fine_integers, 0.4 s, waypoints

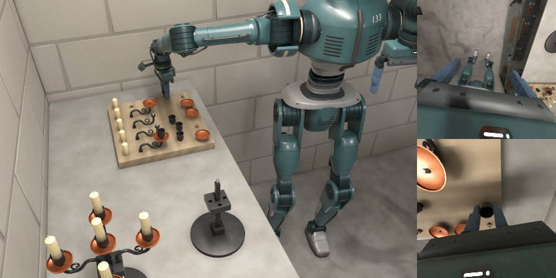R -160 -620 925, 0 0 -100, -95 -31 0, 27. L 417 -4 1257, 0 0 -100, 0 -100 0, 110. Base. Camera 1214 -563 1780, -77 7 -63, 10 99 -2
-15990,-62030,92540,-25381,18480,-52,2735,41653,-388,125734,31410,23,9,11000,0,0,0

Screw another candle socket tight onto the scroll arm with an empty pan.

-12546,-64127,96992,-29459,11497,24,0,41667,-369,125727,31408,24,7,11000,-2,-2,-1
